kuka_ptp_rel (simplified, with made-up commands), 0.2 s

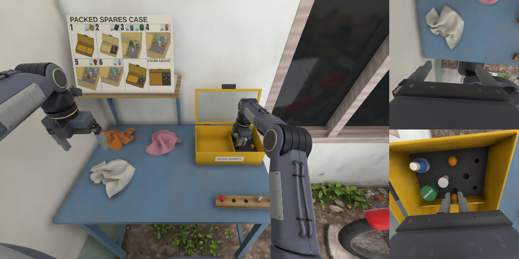R joints -3 62 -10 44 -12 74 91, 662 -232 77, 1 0 -100, -100 -1 -1, 18. L joints -9 7 -15 83 -18 89 -6, 411 345 313, 0 0 -100, 1 -100 0, 110. Torso joints 475. Base. Head 0 41. Camera 58 1 697, 75 0 -66, 0 -100 0

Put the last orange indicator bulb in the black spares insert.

R: PTP_REL {A1 0.02, A2 0.08, A3 -0.01, A4 0.07, A5 0.00, A6 -0.15, A7 0.02}
R: GRIP(14.0)
